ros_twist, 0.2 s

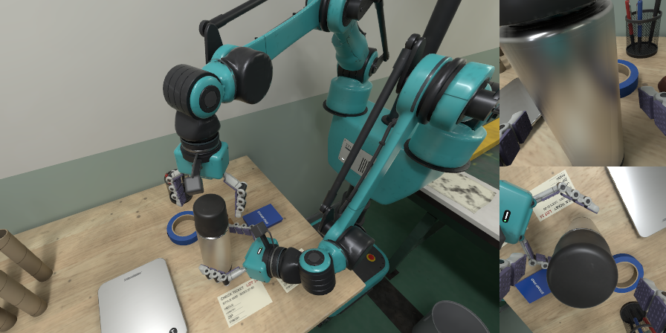R 721 57 248, 1 1 -100, 74 -68 0, 116. L 721 61 101, 53 -77 -35, -83 -56 -1, 115. Camera 814 380 645, -39 -66 -65, -87 50 1

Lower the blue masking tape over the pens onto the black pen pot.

right_twist: {linear: {x: 0.001, y: -0.084, z: 0.103}, angular: {x: 0.18, y: -0.23, z: -0.22}}
right_gripper: {position: 0.116}
left_twist: {linear: {x: -0.050, y: 0.117, z: 0.066}, angular: {x: -0.03, y: 0.00, z: -0.47}}
left_gripper: {position: 0.116}
